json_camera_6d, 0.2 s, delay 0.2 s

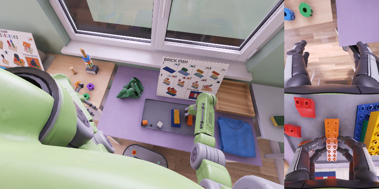R 337 149 903, 0 47 88, -98 -16 8, 24, tips 18 -19 146, 18 21 146, -18 21 146, -18 -20 146. L -344 74 750, 0 47 89, 94 31 -16, 126, tips 18 74 147, 18 -74 147, -18 -74 147, -18 74 147. Base. Camera 896, 0 -46 -89
{"right": {"position": [0.337, 0.149, 0.903], "rotation": [-0.178, 0.870, -0.460, -0.984, -0.159, 0.081], "gripper": 0.024, "thumb": [0.018, -0.019, 0.146], "index": [0.018, 0.021, 0.146], "middle": [-0.018, 0.021, 0.146], "ring": [-0.018, -0.020, 0.146]}, "left": {"position": [-0.344, 0.074, 0.750], "rotation": [0.354, -0.828, 0.435, 0.935, 0.313, -0.165], "gripper": 0.126, "thumb": [0.018, 0.074, 0.147], "index": [0.018, -0.074, 0.147], "middle": [-0.018, -0.074, 0.147], "ring": [-0.018, 0.074, 0.147]}, "base": [0.000, 0.000, 0.000]}

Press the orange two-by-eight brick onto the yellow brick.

{"right": {"position": [0.328, 0.138, 0.879], "rotation": [-0.178, 0.870, -0.460, -0.984, -0.159, 0.081], "gripper": 0.009, "thumb": [0.018, 0.013, 0.128], "index": [0.018, -0.024, 0.118], "middle": [-0.018, -0.025, 0.117], "ring": [-0.018, 0.026, 0.117]}, "left": {"position": [-0.344, 0.074, 0.751], "rotation": [0.354, -0.828, 0.435, 0.935, 0.313, -0.164], "gripper": 0.126, "thumb": [0.018, 0.074, 0.147], "index": [0.018, -0.074, 0.147], "middle": [-0.018, -0.074, 0.147], "ring": [-0.018, 0.074, 0.147]}, "base": [0.000, 0.000, 0.000]}
